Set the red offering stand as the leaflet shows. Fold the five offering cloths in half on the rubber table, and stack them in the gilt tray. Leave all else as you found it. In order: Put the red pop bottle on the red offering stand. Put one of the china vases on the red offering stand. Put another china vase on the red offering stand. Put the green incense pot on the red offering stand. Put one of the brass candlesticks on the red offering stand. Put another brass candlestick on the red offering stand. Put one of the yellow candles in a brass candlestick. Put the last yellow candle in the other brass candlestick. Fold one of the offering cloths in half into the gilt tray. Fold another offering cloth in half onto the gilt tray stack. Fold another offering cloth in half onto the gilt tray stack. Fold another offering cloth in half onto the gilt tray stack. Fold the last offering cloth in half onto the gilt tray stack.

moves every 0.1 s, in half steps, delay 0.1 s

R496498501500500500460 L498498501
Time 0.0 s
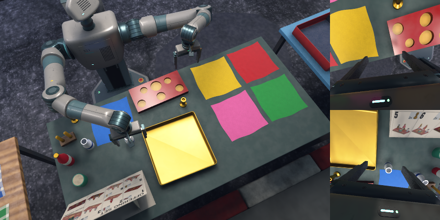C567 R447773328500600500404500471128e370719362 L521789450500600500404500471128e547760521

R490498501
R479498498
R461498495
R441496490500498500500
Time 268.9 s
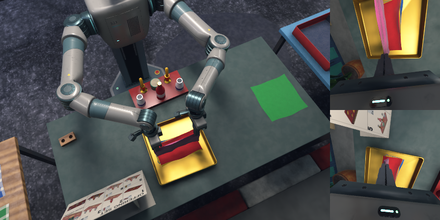C567 R479777315509597476464525590002e393707359 L529777335509597477464525590002e553723430

R529518435474502491500 L532520430474502489500e487516489
R523522450479502492500 L524522447479502492500
R514528471486502494500 L516530468486502496500
R504536491490500495500 L505534490489502497500
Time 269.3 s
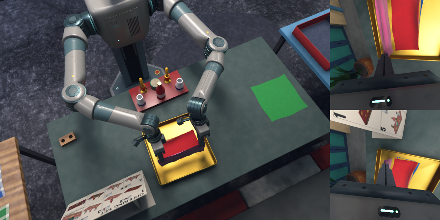C567 R485781303514592462467540586002e396711360 L535781322515592463467540586002e552725428

R496536509493500496500 L496536509
R489530526493500498500 L489530526493500498500
R486522537493500498500 L486524537493500498500
R483520542493500498500 L485520542493500498500
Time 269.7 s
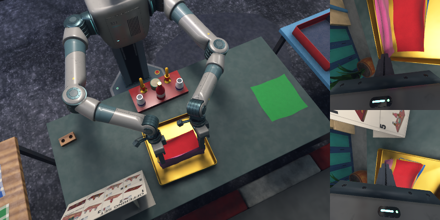C567 R485787303516589457469546583002e394714359 L535787322516589458469545584002e554730431

R483522542493500498500 L484522544495500497500
R483524540495500497500 L485524542495500497500
R484526540496500499500 L484526540495500497500
R484526540495500497500e487512498 L486526537493500498500
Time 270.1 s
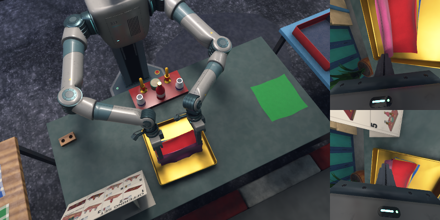C567 R483790309517587454469549581002e388716358 L533791328517587454469549582002e559734436

R486526539495500497500e491508498 L486526537
R486526537495500497500e487512499 L486528539496500499500e510516512
R486528537493500498500 L486528537495500497500e514522521
R485530535 L486530537493500498500e515526523
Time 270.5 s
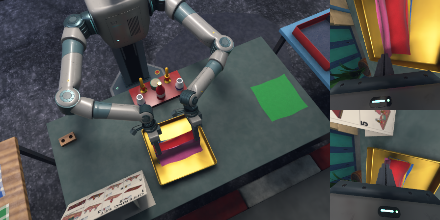C567 R480796316519585451470552580002e385717358 L530796335518585451470552580002e563737440

R485532535493500498500 L485530535493500498500
R485532535 L485530535493500498500
R485532535493500498500 L485532535
R487530533493500498500 L485532535495500497500
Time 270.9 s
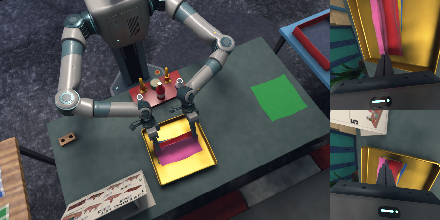C567 R478802322520583448471556578002e383721358 L528802341520583448471556578002e566741444

R489530532 L489530532495500497500
R489526528495500497500 L489528528495500497500
R490522524 L492522523496500499500
R491518519496500499500 L491518519
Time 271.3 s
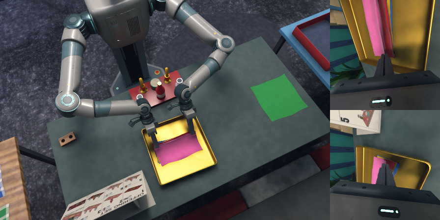C567 R476807328521581445471559576002e381725358 L526807347521581445472559576002e567746448

R494514514 L494512514498500499500
hold
hold
R499498502
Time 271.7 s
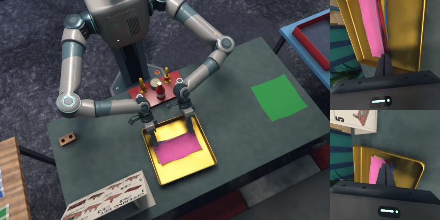C567 R475810330521580444472560575002e381727358 L525810349521580444472560575002e568748449

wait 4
R501496502 L501498502
hold
hold
hold
R498498501500500500515 L501498502500500500515
hold
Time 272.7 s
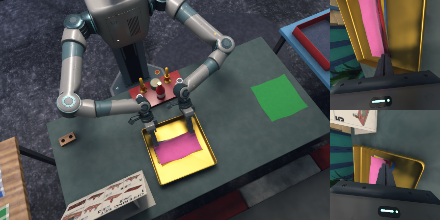C567 R475810330521580444472560575002e381727358 L525810349521580444472560575002e568748449

hold
R501498502
L499496502
R499494504 L497494505
R496490507 L496488509
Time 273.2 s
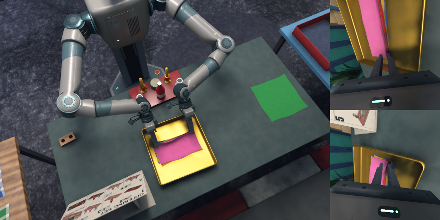C567 R475810330521580444472560575017e381727358 L525810349521580444472560575017e568748449

R494480514 L494480514
R491474519 L493472519
R491464526 L490464524
R489460528 L489458528
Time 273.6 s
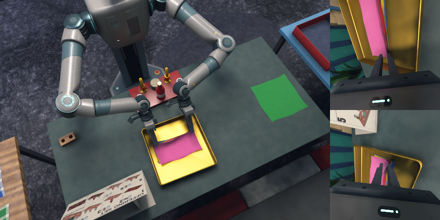C567 R474808331521580444472560575017e381726358 L524808351521580444472560575017e569747450

R486456531509500504500e495462497 L486456531510500505500
R487456533524498510500 L487456533524498510500
R486454531533498513500 L486456531533496513500
R488454531540496516500 L486454529538496516500
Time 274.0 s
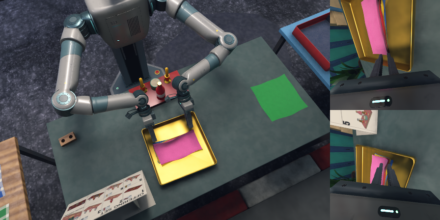C567 R472801337519583448470556577017e379720357 L523801356519583448470555578017e570743450

R487452527540496516500 L485452527540496516500e484448467
R488450524540496516500 L486448525540496517500e479446462
R487448520540496516500 L487446520540496516500
R489448518540496517500 L488446516540496516500
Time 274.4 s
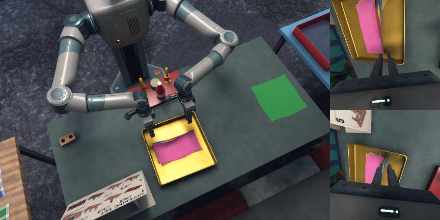C567 R470793341512594469464533587017e379712358 L520793360512594469464533587017e568734445

R489450513538496516500 L489450513537496514500
R493456510533498513500 L491456511533498513500
R492466509526498509500 L492466509524498512500
R496474507518498505500 L494474508517498508500
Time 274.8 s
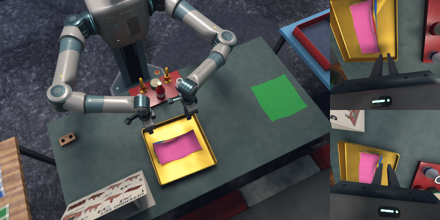C567 R468784344503600492460509591017e382708358 L519784363503600492460509591017e563727439

R496484507509498504500 L495484506
L499490502504500501500
L501496502
L501498502
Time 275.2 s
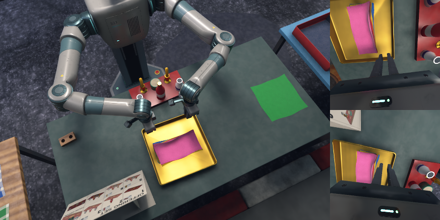C567 R468781344501600500459500591017e383707358 L518781363500600500460500591017e561725436

hold
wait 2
B500502500
B500506500
R501498502 B500512500
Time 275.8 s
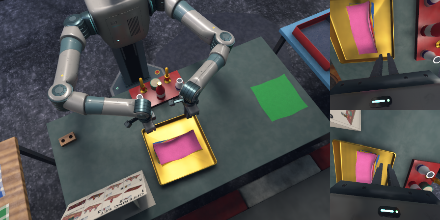C567 R468781344501600500459500591017e384707359 L518781363500600500460500592017e561725436

B500519501
B500526501
B500532500
B500538500
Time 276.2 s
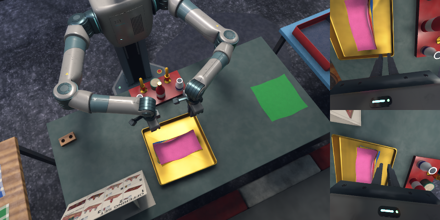C567 R475781347501600500459500591017e391707361 L525781366500600500460500591017e568725440

B500544501
B500549501
B500554501
B500559501
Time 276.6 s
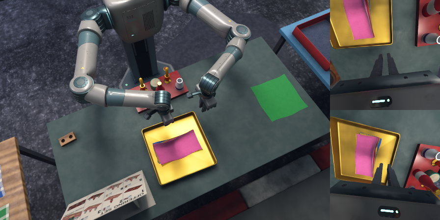C567 R491781355501600500459500591017e407707369 L541781374500600500459500591017e584725447

B500563501
B500567501
B500570501
B500572501
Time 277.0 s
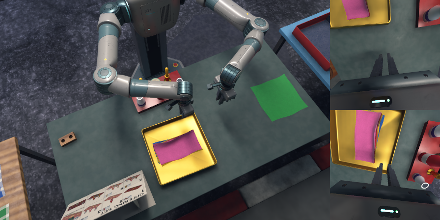C567 R516781365501600500459500591017e431707379 L566781385500600500459500591017e608725458

B500573501
B500575501
B500576501
B500576501
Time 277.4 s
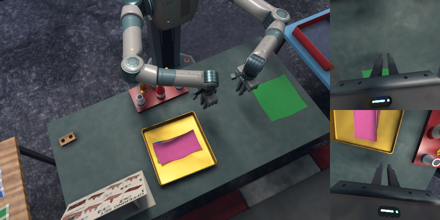C567 R544781378501600500458500591017e460707392 L594781398500600500459500591017e637725471

B500575501
B500573501
B500571501
B500569501
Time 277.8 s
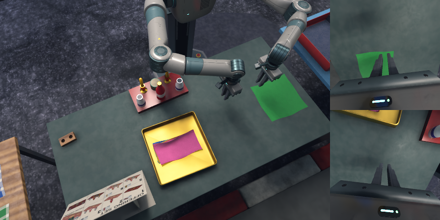C567 R574781392500600500458500591017e489707405 L624781411500600500459500591017e666725485

B500566501
B500562501
B500558501
B500553501
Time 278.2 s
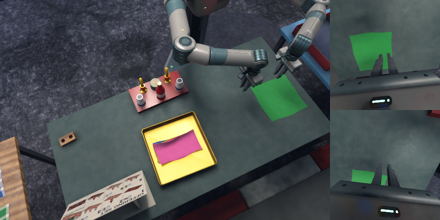C567 R600781404500600500458500591017e515707416 L650781423500600500458500591017e691725497

B500548501
B500543500
B500537500
B500530500
